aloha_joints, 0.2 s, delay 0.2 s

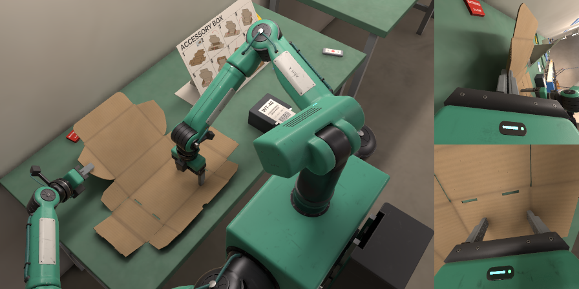R joints 101 24 -123 112 -91 60 -5, 487 -78 865, 0 0 -100, -100 -1 0, 89. L joints 63 46 -70 84 125 -42 -10, 707 151 959, 28 -86 -43, -47 -52 72, 2. Torso joints 638. Base. Camera -57 426 2017, 38 -46 -80, -77 -64 0
[1.099, 0.806, -1.227, 1.468, 2.182, -0.734, -0.176, 0.02, 1.766, 0.414, -2.145, 1.953, -1.585, 1.049, -0.087, 0.81, 0.638, 0.000, 0.000, 0.000]

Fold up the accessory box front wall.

[0.939, 0.802, -1.027, 1.444, 2.403, -0.836, -0.598, 0.00, 1.753, 0.408, -2.158, 1.947, -1.610, 1.040, -0.071, 0.81, 0.636, 0.000, 0.000, 0.000]
